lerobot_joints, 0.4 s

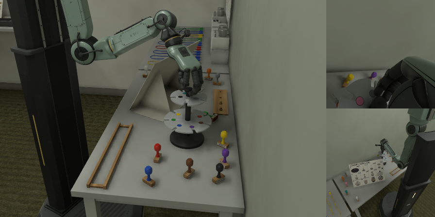R joints -22 -1 119 -25 -91 38, 522 101 227, -1 0 -100, 92 -39 -1, 34, tips 19 30 148, 30 83 150, 9 83 150, -13 48 79. Torso joints 825. Base. Camera 1007 -879 728, -46 75 -47, 86 52 0
{"j1.pos": -22.2, "j2.pos": -0.9, "j3.pos": 118.7, "j4.pos": -25.1, "j5.pos": -90.5, "j6.pos": 38.4, "grip.pos": 30, "thumb_x.pos": 18.9, "thumb_y.pos": 30.0, "thumb_z.pos": 148.4, "index_x.pos": 30.4, "index_y.pos": 83.4, "index_z.pos": 150.2, "middle_x.pos": 8.5, "middle_y.pos": 83.3, "middle_z.pos": 149.8, "ring_x.pos": -13.3, "ring_y.pos": 48.4, "ring_z.pos": 78.8, "t1.pos": 824.9, "forward.pos": 0.0, "left.pos": 0.0, "turn_left.pos": 0.0}

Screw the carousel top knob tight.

{"j1.pos": -11.4, "j2.pos": -3.7, "j3.pos": 121.7, "j4.pos": -2.2, "j5.pos": -81.2, "j6.pos": 2.8, "grip.pos": 30, "thumb_x.pos": 19.2, "thumb_y.pos": 30.1, "thumb_z.pos": 148.4, "index_x.pos": 30.2, "index_y.pos": 83.0, "index_z.pos": 150.1, "middle_x.pos": 8.5, "middle_y.pos": 83.8, "middle_z.pos": 149.8, "ring_x.pos": -13.3, "ring_y.pos": 48.0, "ring_z.pos": 79.5, "t1.pos": 824.9, "forward.pos": 0.1, "left.pos": 0.0, "turn_left.pos": 0.0}
